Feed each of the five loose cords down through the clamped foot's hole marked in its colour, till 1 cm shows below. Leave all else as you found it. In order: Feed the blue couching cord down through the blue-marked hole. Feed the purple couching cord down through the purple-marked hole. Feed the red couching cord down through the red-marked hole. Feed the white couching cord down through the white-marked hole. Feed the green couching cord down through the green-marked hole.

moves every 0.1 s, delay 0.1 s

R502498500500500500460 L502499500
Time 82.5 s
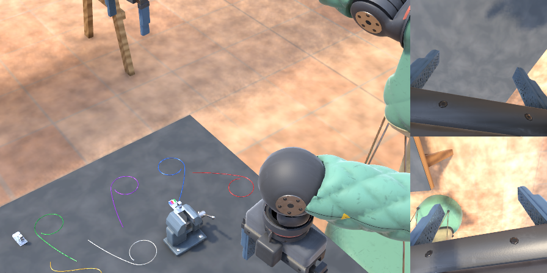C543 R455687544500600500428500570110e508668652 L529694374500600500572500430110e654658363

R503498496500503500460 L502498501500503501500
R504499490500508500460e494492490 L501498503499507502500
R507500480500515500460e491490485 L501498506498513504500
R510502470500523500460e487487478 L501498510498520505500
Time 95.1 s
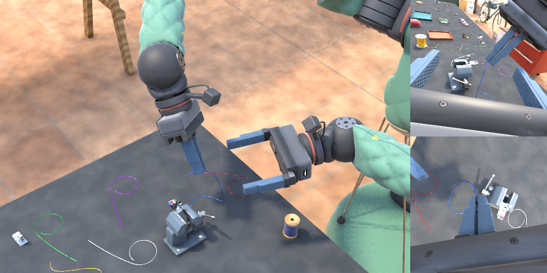C543 R499706440535583456466467412002e489640589 L513699437403511478478500598110e655672360

R502492489496521474500 L468521494
R501492489497520472500 L474517495
R498491488496518471500 L482512496
R493493488495515472500e492529500 L490506498
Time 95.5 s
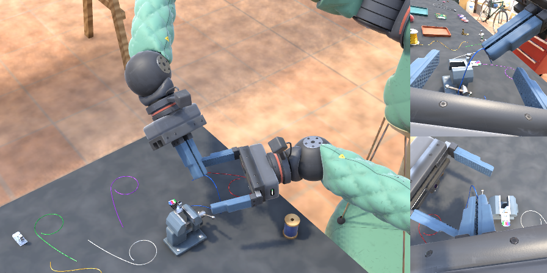C543 R498703434549560437427489433002e486652594 L498709434403511478478500598110e645680364

R483496488492510474500e491534496 L496502499
R473499489488505477500
R473504492486503482500
R480507495487502487500
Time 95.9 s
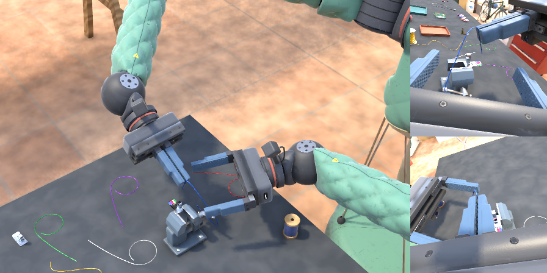C543 R489703430557535426420506441002e483663594 L497710433403511478478500598110e644681364

R489508498491501492500 L501498500
R496508499495500496500
R500505500
R502502500499500500500
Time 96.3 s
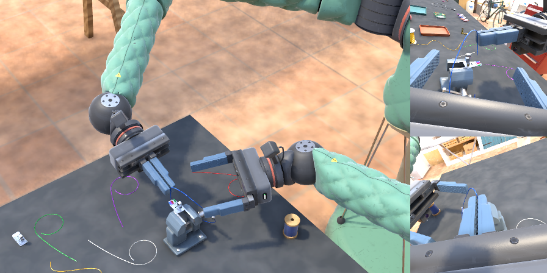C543 R484707429559520422420509441002e481676594 L497710433403511478478500598110e644681364

hold
hold
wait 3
R501502499
R501505498
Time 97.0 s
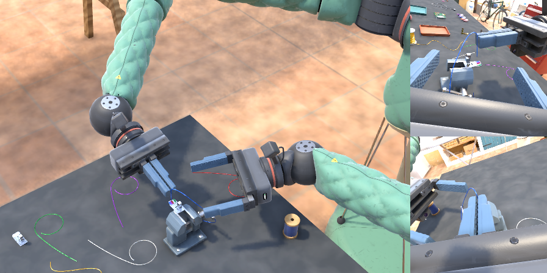C543 R485707429559519422420508441002e481677594 L497710433403511478478500598110e644681364

R502505499
R502503500
R501501501
hold
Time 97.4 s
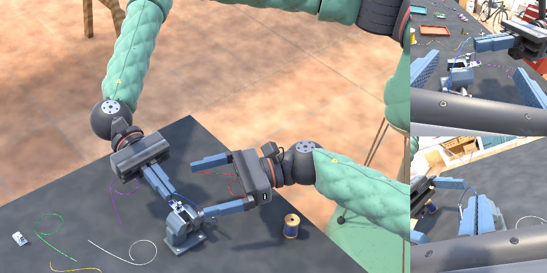C543 R485710428559519422420508441002e481678593 L497710433403511478478500598110e644681364

hold
hold
R502501500
R502504500
R502503500
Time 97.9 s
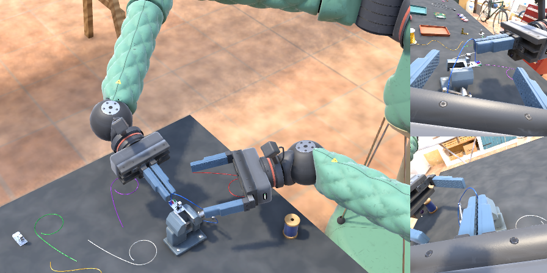C543 R485711428559520422420508441002e481679593 L497710433403511478478500598110e644681364

hold
hold
R501501502
R500505503
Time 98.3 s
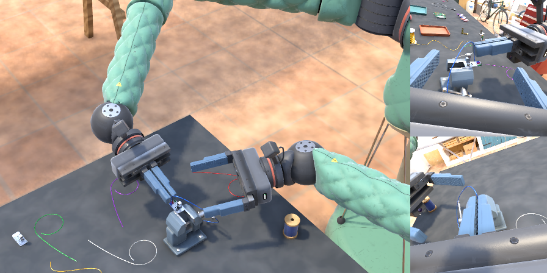C543 R485712428559519422420508441002e481679593 L497710433403511478478500598110e644681364

R501506502
R501504501
hold
R502499500
